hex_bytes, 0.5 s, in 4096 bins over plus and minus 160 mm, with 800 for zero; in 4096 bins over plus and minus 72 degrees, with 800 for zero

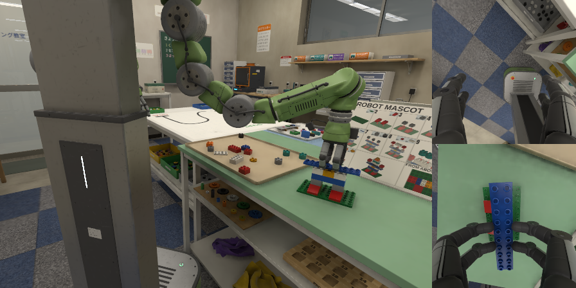R 365 280 659, 0 100 0, 60 0 80, 26, tips 18 -22 130, 18 20 130, -18 20 130, -18 -21 130. L -425 213 1182, 0 100 0, 96 0 -27, 126, tips 18 74 147, 18 -74 147, -18 -74 147, -18 74 147. Base. Camera 369, 0 30 95, 100 -1 0

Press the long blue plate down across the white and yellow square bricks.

8237EE825804803809D298008008008008008008008008008008008007FF7FB801800800800000800800800800800800800800800800800800800800800
